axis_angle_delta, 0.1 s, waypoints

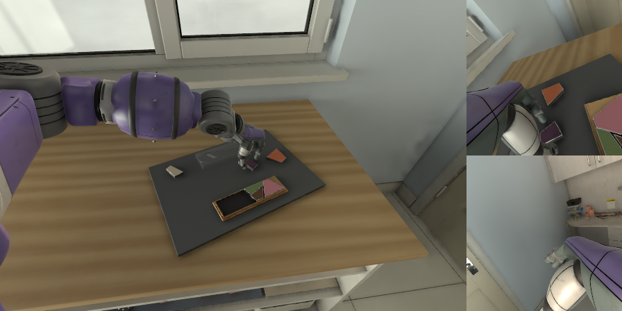R 354 -408 436, 74 -30 -60, -38 -92 0, 96, tips 15 -12 123, 21 106 124, 4 106 125, -13 107 122. L 575 266 29, 2 0 -100, -99 13 -2, 22, tips 15 -22 124, 16 -73 125, 6 -43 74, -10 -40 66. Base. Head 35 42. Camera 182 48 452, 61 43 -67, 58 -82 0

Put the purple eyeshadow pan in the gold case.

right position: -0.1 -0.1 0.0; rotation: -0.22 0.96 -0.16 0.1
left position: 0.0 0.0 -0.6; rotation: -0.26 -0.63 -0.74 0.9; gripper: 1.6; thumb: 0.0 -0.4 0.0; index: 0.0 0.5 0.0; middle: 0.0 0.0 0.0; ring: 0.0 0.0 -0.1
base: 0.0 0.0 0.0
head: -0.2 0.0
